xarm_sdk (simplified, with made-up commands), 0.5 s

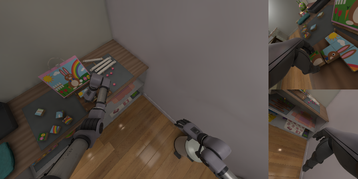R 260 -329 96, 0 0 -100, 86 52 0, 96, tips 15 -12 123, 26 105 124, 5 106 125, -16 106 122, -40 102 103. L 508 352 65, 0 0 -100, 67 -74 0, 46, tips 15 -16 124, 23 -76 125, 5 -76 125, -12 -43 56, -28 -40 51. Base. Head 1 64. Camera 221 1 832, 43 1 -90, 2 -100 0
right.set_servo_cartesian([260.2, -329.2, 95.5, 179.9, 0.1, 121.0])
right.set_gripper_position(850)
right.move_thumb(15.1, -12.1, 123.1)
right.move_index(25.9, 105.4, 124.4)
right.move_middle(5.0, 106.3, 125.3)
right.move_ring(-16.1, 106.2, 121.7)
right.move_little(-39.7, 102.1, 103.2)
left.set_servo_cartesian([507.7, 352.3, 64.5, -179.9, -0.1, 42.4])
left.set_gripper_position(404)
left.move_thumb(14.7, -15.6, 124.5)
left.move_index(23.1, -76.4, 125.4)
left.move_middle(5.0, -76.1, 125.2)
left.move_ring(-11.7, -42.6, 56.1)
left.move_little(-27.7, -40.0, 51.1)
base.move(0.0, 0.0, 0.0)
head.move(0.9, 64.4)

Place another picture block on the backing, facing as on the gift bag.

right.set_servo_cartesian([260.1, -329.4, 95.8, 179.9, 0.0, 121.0])
right.move_thumb(15.0, -12.0, 123.1)
right.move_ring(-16.1, 106.2, 121.8)
right.move_little(-39.7, 102.0, 103.2)
left.set_servo_cartesian([508.9, 355.1, 41.1, -180.2, -0.4, 41.6])
left.set_gripper_position(272)
left.move_thumb(15.9, -33.4, 121.6)
left.move_index(22.2, -67.7, 124.2)
left.move_middle(5.0, -67.2, 123.0)
left.move_ring(-11.6, -42.6, 56.0)
left.move_little(-27.5, -40.0, 51.0)
base.move(0.1, 0.1, 0.0)
